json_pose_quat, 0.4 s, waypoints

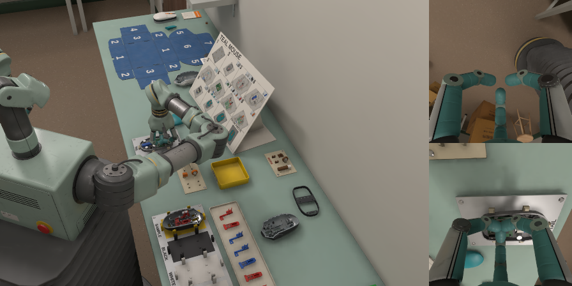R 512 -121 29, 1 0 -100, -9 100 0, 0, tips 0 -6 132, 6 4 133, -6 3 133. L 371 383 134, 1 0 -100, 28 -96 0, 18, tips 0 17 133, 14 -9 133, -15 -9 132. Base. Camera -545 -657 1175, 68 21 -70, 31 -95 1
{"right": {"position": [0.512, -0.121, 0.029], "rotation": [0.004, -0.046, 0.999, 0.001], "gripper": 0.000, "thumb": [0.000, -0.006, 0.132], "index": [0.006, 0.004, 0.133], "middle": [-0.006, 0.003, 0.133]}, "left": {"position": [0.371, 0.383, 0.134], "rotation": [0.001, 0.990, 0.142, 0.003], "gripper": 0.018, "thumb": [0.000, 0.017, 0.133], "index": [0.014, -0.009, 0.133], "middle": [-0.015, -0.009, 0.132]}, "base": [0.000, 0.000, 0.000]}

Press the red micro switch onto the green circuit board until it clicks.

{"right": {"position": [0.512, -0.121, 0.013], "rotation": [0.001, -0.047, 0.999, -0.004], "gripper": 0.031, "thumb": [0.000, 0.019, 0.109], "index": [-0.023, -0.013, 0.095], "middle": [0.023, -0.014, 0.095]}, "left": {"position": [0.372, 0.383, 0.133], "rotation": [0.001, 0.990, 0.141, 0.002], "index": [0.015, -0.009, 0.133], "middle": [-0.015, -0.009, 0.133]}, "base": [-0.001, 0.000, 0.000]}
